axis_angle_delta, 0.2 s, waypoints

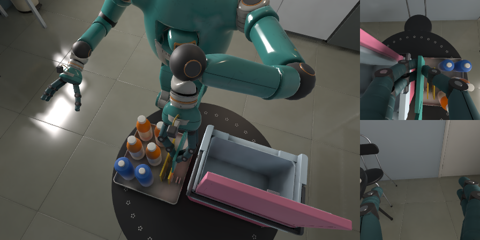R 466 -388 870, 94 -1 -35, -1 -100 -1, 126, tips 0 -75 146, 12 74 147, -12 74 147. L 593 146 1103, 50 9 -86, -2 -99 -11, 0, tips 0 10 145, 12 -8 146, -12 -7 146. Base. Camera 754 187 1619, -44 -11 -89, -31 95 3

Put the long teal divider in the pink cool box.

right position: 0.0 0.0 0.0; thumb: 0.0 0.0 0.0; index: 0.0 0.0 0.0; middle: 0.0 0.0 0.0
left position: -0.3 0.3 0.0; rotation: 0.12 0.11 -0.99 3.0; thumb: 0.0 -2.3 -1.4; index: 0.0 1.9 -1.0; middle: 0.0 1.8 -0.9
base: 0.0 0.0 0.0
